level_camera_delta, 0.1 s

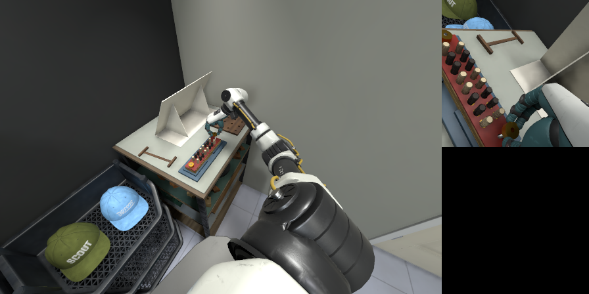R -25 511 595, 0 100 0, -100 0 2, 17, tips 15 31 124, 24 63 125, 7 62 125, -10 42 56, -22 42 51. Base. Head -46 45. Camera 603, 1 72 69, 100 -1 0

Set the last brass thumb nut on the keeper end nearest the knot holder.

R500503500500500500485t501512496i499494498m500494498r500500500l501499500 B500500500
